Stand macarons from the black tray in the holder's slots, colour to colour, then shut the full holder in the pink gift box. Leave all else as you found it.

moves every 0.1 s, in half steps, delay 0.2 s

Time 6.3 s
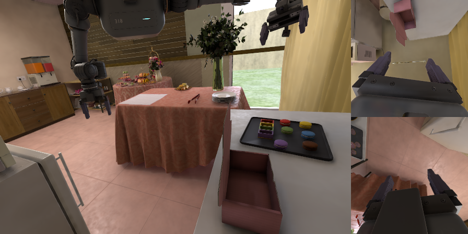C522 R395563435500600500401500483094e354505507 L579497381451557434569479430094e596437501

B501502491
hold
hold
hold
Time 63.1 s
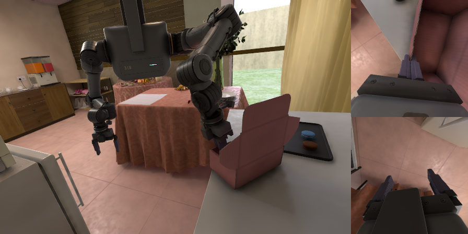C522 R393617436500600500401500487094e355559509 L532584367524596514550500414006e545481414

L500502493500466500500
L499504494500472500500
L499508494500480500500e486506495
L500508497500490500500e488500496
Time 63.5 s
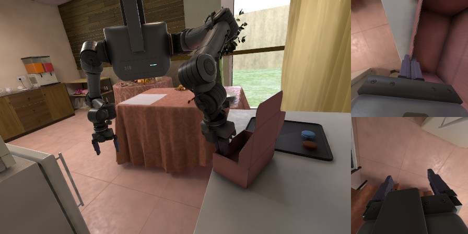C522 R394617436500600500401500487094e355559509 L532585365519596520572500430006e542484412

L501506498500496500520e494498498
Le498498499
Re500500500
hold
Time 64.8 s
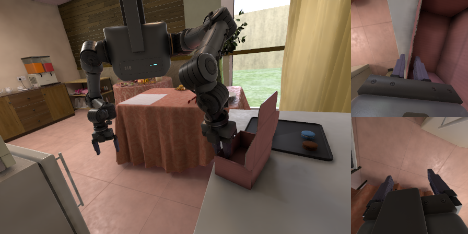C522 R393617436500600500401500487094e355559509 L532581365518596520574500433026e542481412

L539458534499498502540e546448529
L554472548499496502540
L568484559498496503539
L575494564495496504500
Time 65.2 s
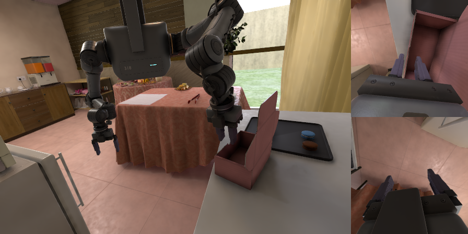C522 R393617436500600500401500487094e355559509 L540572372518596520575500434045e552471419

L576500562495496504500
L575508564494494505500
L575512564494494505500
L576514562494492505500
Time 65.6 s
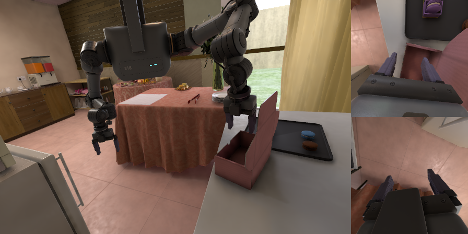C522 R393617436500600500401500487094e355559509 L557572386514598516577499437070e572470435

L574516561492492507500
L574518561491492506500
L574518561491492506500
L574520561491492508500e548542606
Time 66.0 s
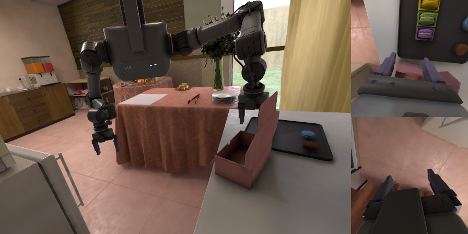C522 R394617436500600500401500487094e355559509 L576576401508599509581499442070e587474455

L573520560491490508500e539552604
L568518556491490506500e526550595
L560516547492492504500
L543512532495494504500
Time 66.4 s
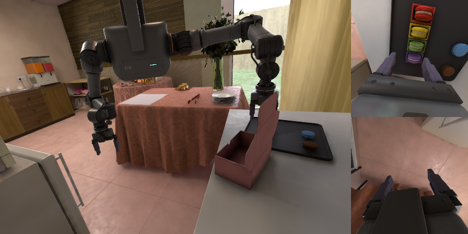C522 R394617436500600500401500487094e356559509 L590580413502600503585500447070e596484477

L527506518496496502500
L512502507
hold
L500500500
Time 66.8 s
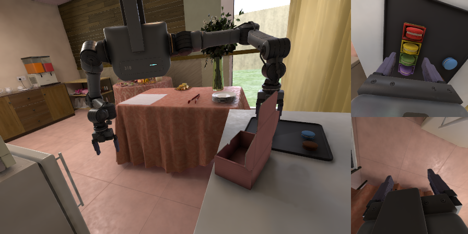C522 R393617436500600500401500487094e355559509 L596582418500600500587500450070e597487486

hold
L499502502
L499510502
L499520502
L500532500
Re500500500 L502542501e499514494
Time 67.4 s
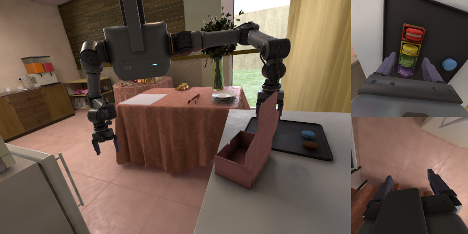C522 R393617436500600500401500487094e355559509 L596584418500600501587500450070e597488485

L500544503
L500538503499500502500
L500524497
L501512498
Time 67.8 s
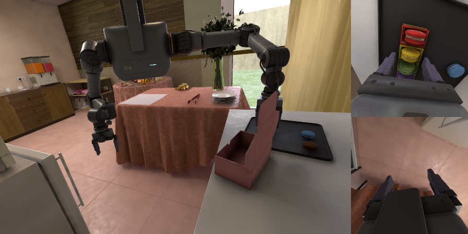C522 R393617436500600500401500487094e355559509 L596592418500600501586500450070e597490483

L500504500
hold
L500500500500500500483
L500500500
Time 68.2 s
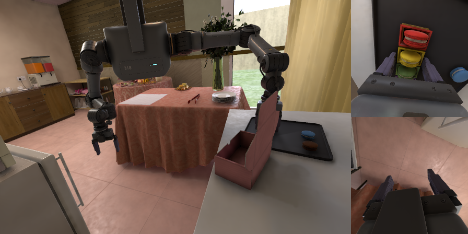C522 R393617436500600500401500487094e355559509 L596595418500600500586500450070e597490483

hold
hold
hold
hold
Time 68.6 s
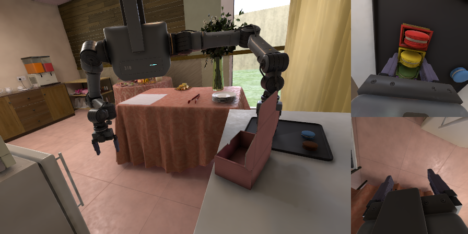C522 R393617436500600500401500487094e355559509 L596595418500600500586500450056e597490483

L500490500500500500496
L500480500
L497464498
L493450492498502499500
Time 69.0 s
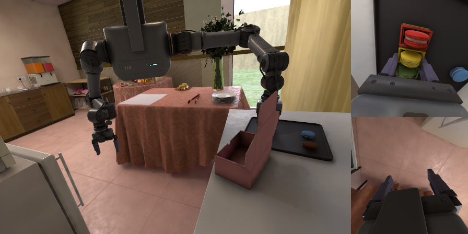C522 R393617436500600500401500487094e355559509 L596592418500600500586500450056e597490484

L482444481494502501500
L466444469492502504500
L445450454489504504500
L430456443486504505500
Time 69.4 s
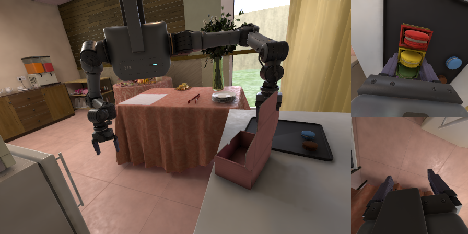C522 R393617436500600500401500487094e355559509 L591580413498600495586499448056e597489486

L422460437484506508500
L421462436482506507500
L421462436484506505500
L422464434488508503500e492480451
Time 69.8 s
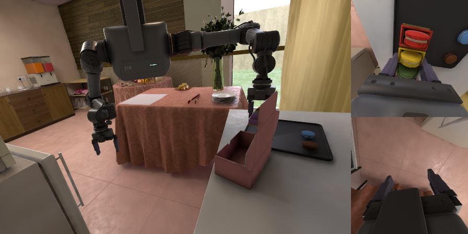C522 R393617436500600500401500487094e355559509 L576572401494599485584496445056e596487481

L423472430493510502500e484470431
L427480428500510500500
L435492426508510496500
L444506425514510491500
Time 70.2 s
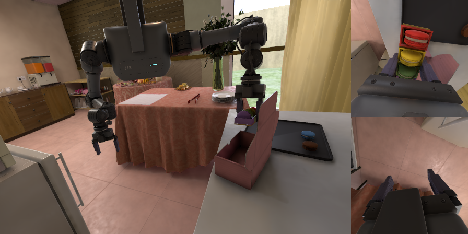C522 R393617436500600500401500487094e355559509 L557566384492598481579495439056e592481465

L457520428520510490500
L470528437523508490500
L482526454516506492500
L490516470509504494500
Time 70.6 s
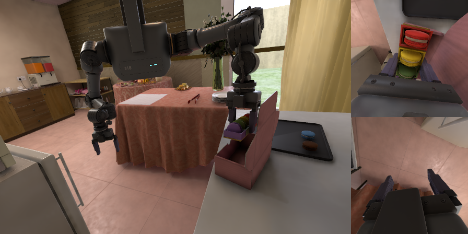C522 R393617436500600500401500487094e355559509 L548570369498600497575499433056e577479438

L498508489505502496500
L502502497
hold
hold
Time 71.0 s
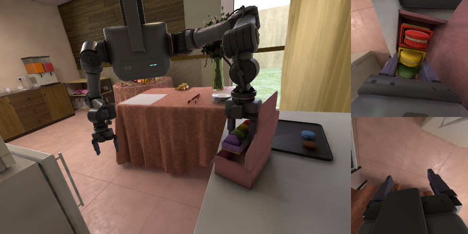C522 R393617436500600500401500487094e355559509 L547572367500600500574500432056e571479432

L502502497
L508510493
L510522490
L510534490
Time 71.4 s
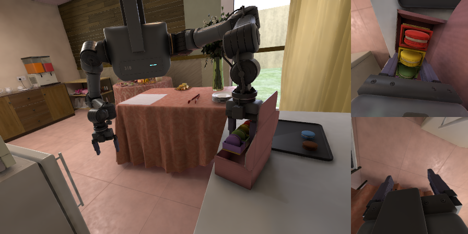C522 R393617436500600500401500487094e355559509 L548574365500600500574500432056e571480431

L506546495500498500500
L503556500
L500560500e490524490
L500556497
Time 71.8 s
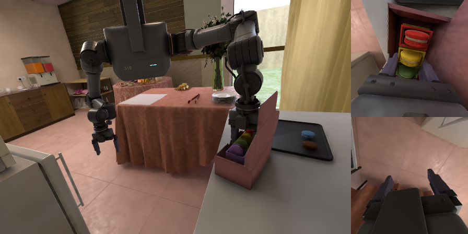C522 R393617436500600500401500487094e355559509 L550585365500600500574500433056e569485429

L501544498
L502534501
L500520500
L498510499500500500510
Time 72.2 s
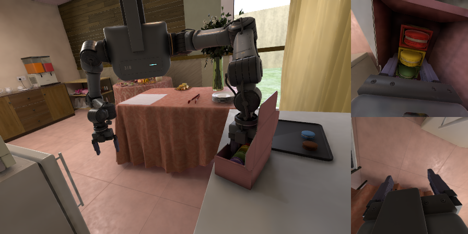C522 R393617436500600500401500487094e356559509 L550594365500600500574500433056e568490427

L498502499500500500507
L500500500
hold
hold
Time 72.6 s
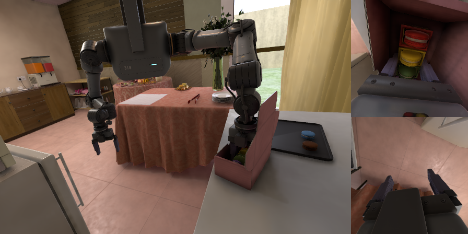C522 R393617436500600500401500487094e356559509 L549595364500600500574500433066e567491427

hold
hold
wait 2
R496498492496498502500 L500490500
R492494481494494505500 L500478500
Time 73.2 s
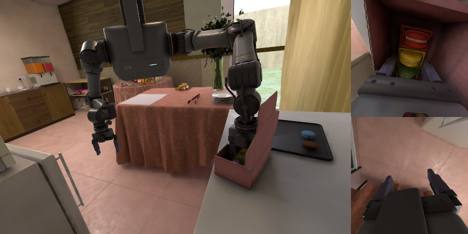C522 R393617436500600500401500487094e356559509 L549595364500600500574500433063e567491427

R485490466487490510500 L500460500
R480488453480488513500 L498444499
R476484445478484516500 L497432500
R477482440477482518500 L496426505
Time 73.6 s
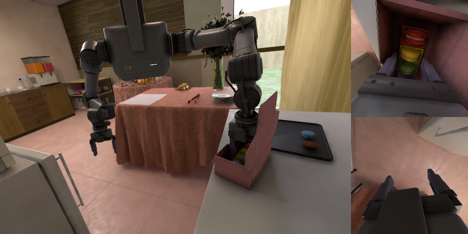C522 R390615429493599490402491480094e349557504 L549586364500600500574500433063e569487429

R475480436475480516500 L486422509e508454513
R478480439476480515500 L475426514e503444512
R482482447478482513500 L466436519e498450509
R485484454480482513500 L457448520e496464505
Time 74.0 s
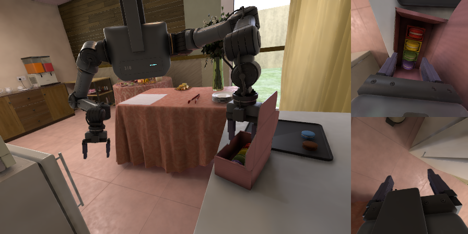C522 R385611416484594471408475469094e335552491 L546570366500600500574500433063e571477432

R490488467486486509500 L460466517e493470502
R493492480491492506500 L470482510e492470501
R499496492 L486492505
hold
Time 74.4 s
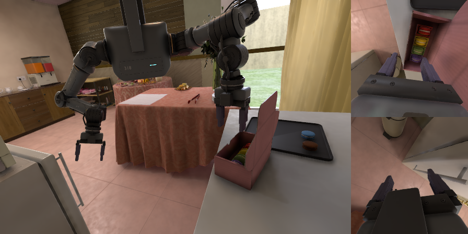C522 R382608408480589458414464464094e327546481 L538561370500600500574500433063e569469432

hold
hold
B500500501
B500500506
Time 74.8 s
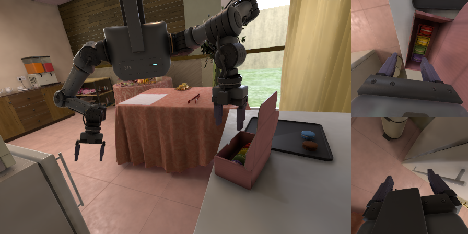C522 R383608408480589458414464464094e327546481 L538561370500600500574500433063e569469432

B500500517
B500500529
B500500541
B500501551
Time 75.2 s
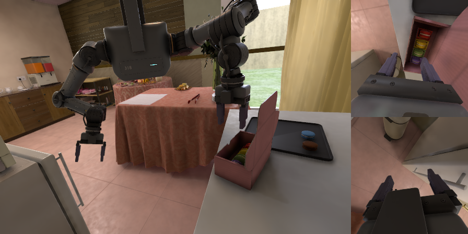C522 R388608403483589457417464458094e328546475 L546561376500600500578500438063e572469438

B501501559
B501500566
B500500571
B500501574
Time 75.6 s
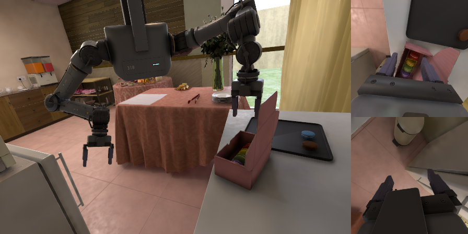C522 R407608393492589454426464443094e333546454 L566561396500600500589500454063e580469461

B500501575
B500500574
B500500571
B500500566
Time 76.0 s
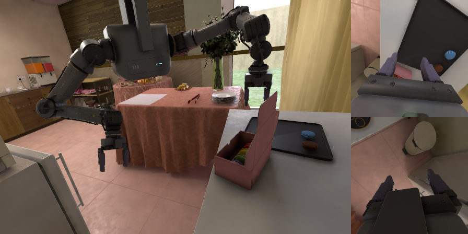C522 R431609386502589454441464428094e346546428 L586561425500600500597500476063e584469491

B500500560
B500500551
B500500541
B500500530
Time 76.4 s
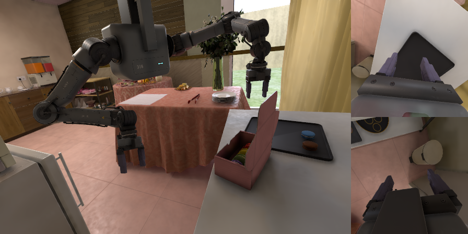C522 R450609384510589455454464419094e360546410 L596561450500600500600500493063e582469517

B500500518
hold
hold
hold
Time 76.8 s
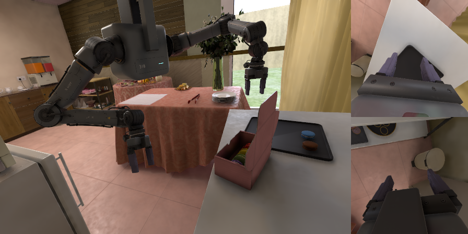C522 R455609385512589455458464417094e365546404 L597561457500600500600500497063e581469525

hold
hold
R502498494496496499460 L500500500498504499465
R502494484493492500460 L501500498498510496500
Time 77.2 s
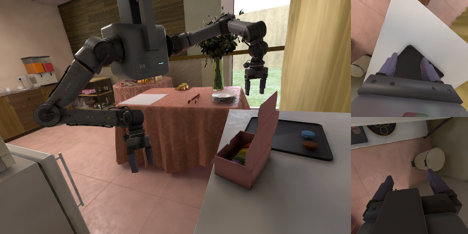C522 R455608385513588455458464417094e365546405 L597561457500600500600500497063e581469524

R509488472486488499460 L501500496496518495500
R514484465481484498500 L501500498495526494500
R519478452477478498500 L504498495493530490500
R523480460477474498460e507476470 L502498494491532488500
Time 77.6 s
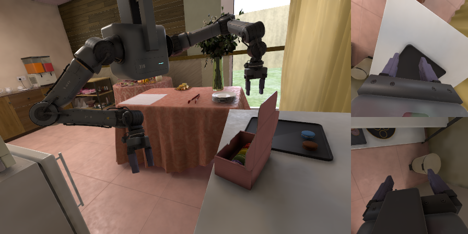C522 R457605377519582446467454418080e366541396 L598561456505600496598495481033e581468526

R527480460474474498460 L501500496493534490500
R530478457475474496470 L502500494494534488500
R528478459475472496500 L503500492492534487500
R527478460476472499500 L500500493493534490500
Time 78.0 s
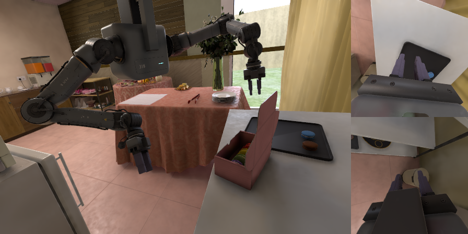C522 R463601368532571437482439423028e367536390 L598561455512599489589484457028e581468531

R528480466477474498500 L500500493494534488500e498494519
R531478466475472496500 L502498491494534488500
R530478467477472498500 L502498491494534488500
R527480468477472498500 L500500490494534488500e504520525
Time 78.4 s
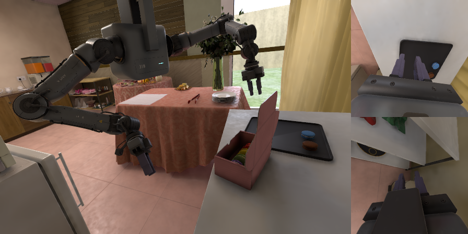C522 R469597361545559433495427432028e366531387 L598561453516597481575476439028e581467535

R527480470477472498500 L500500490494534488500
R528480473477472498500 L500500490494534488500
R529478474477472498500 L501498488492534487500
R529480474477472498500 L500500487494534488500
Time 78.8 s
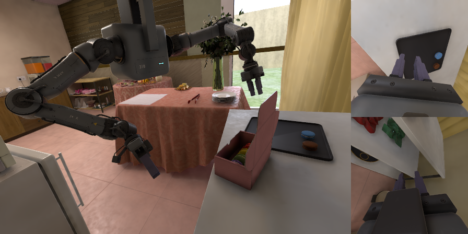C522 R476592354562545436508415448028e366526383 L598561451519594471551465421028e581470540

R525482476476472499500 L500500487495534486500
R525480476476472499500 L500500487495532486500
R527480478477472498500 L498500486494532488500
R527482480477474498500 L499500484494534488500
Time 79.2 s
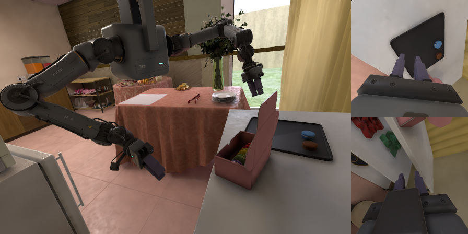C522 R482587348576533443517407468028e367523381 L598561448520590462526458413028e581472543

R527482480476474499500 L499498484495534486500
R526482482476472499500 L499498484495534486500e502518511
R524482481476472499500 L499500482495534486500
R525482484476472499500 L499500482495534486500
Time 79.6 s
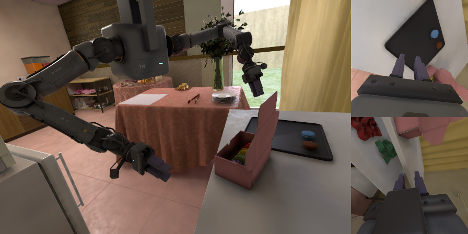C522 R487584345585524454520403487028e368521379 L598561445518587455501454411028e581474546

R525482486476472499500 L497498480496534485500
R524484485477474500500 L497500480496532485500
R524484485477474500500 L497500480495532486500
R522484487476474499500 L496500479495534486500
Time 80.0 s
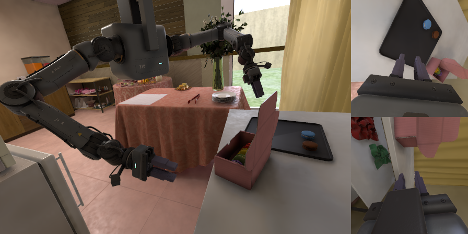C522 R493580341594516471520403512028e370521377 L597561440515584447470453417028e581476546

R522486487476472499500 L497500478496534485500
R522486487476472499500 L498500476496534485500
R522484487476474499500 L496498475498534486500e502494481
R523486490474474501500 L496500475498534486500e501490478
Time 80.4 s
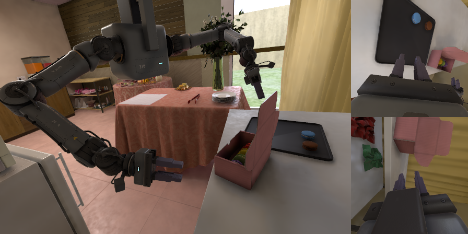C522 R498576338599511489514407534028e374522375 L597561435509581442444456430028e582477545

R521488488476474502500 L496498472498532486500
R521486488476474502500 L496500472498532486500
R520486490474474501500 L496500469498534486500
R520488490474474501500 L494502468498534486500
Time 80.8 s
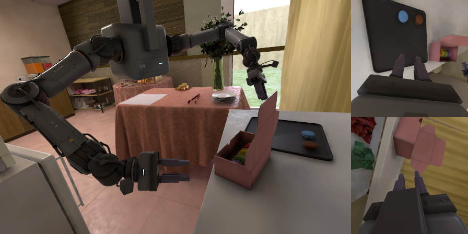C522 R503573336599511504507414551028e380522372 L596561429504580440426461445028e582475540

R520488490474474501500 L495500466498534486500
R520488490474474501500 L494500465497534488500e503514472
R518490489475476504500 L495502464497534488500
R517490490475476504500 L495502464497534488500
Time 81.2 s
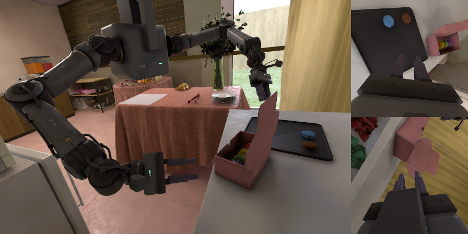C522 R508571333596515523494428569028e388521367 L595561421495578438409470470028e583476533

R519490492475474504500 L494500461495534486500
R520492490474474505500 L494502461495534486500
R520492490474476505500 L494500458495534486500
R517490490474476505500 L494500455497532488500
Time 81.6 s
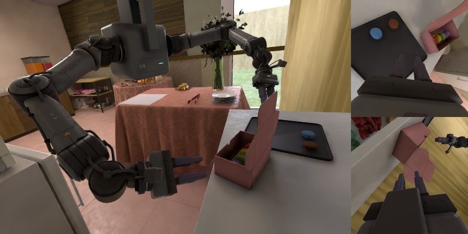C522 R512569331590524538482443580028e399516362 L593561412486577438402480496028e582477524

R517490490472476507500 L494502455495532486500
R518492489472476507500 L495502454494534488500
R518492489472476507500 L493502452494534488500
R518492489472478507500 L493500452494532488500
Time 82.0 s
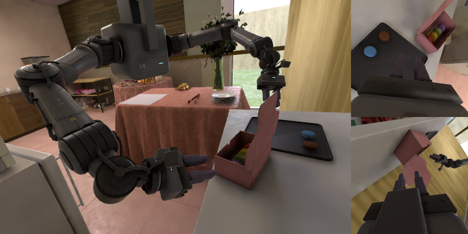C522 R515567329582535546470457585028e411508358 L592561403479577440403488519028e580477512

R518492489471478508500 L494502455494530488500
R518494489471480508500 L494502461494528491500
R520492487470480510500 L496500472498520493500
R520494487470482513500 L498500483498512496500
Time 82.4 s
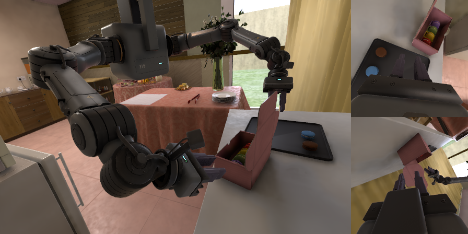C522 R519565326571549550458474587028e424499357 L591562393471576442409498542028e576480499

R522492487470484513500 L499502494498506499500
R520492487469486512500
R518492486470488510500 L500500500
R517494488474492511500
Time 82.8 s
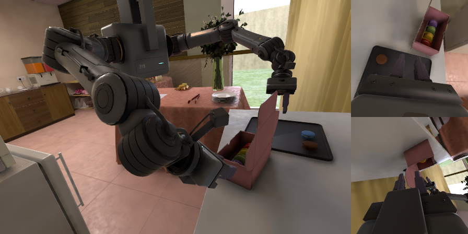C522 R524563323560567544448490585028e435490358 L590562391469576443412500548028e575480496

R513494490481496508500
R508496493486498505500
R502498497
hold
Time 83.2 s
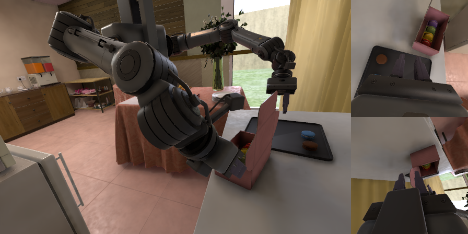C522 R526562321554576536445500583028e440485359 L590562391469576443412500547028e575480496

hold
R520510513 L489508482
R536520525500498500500 L479518464
R538520526 L474520461
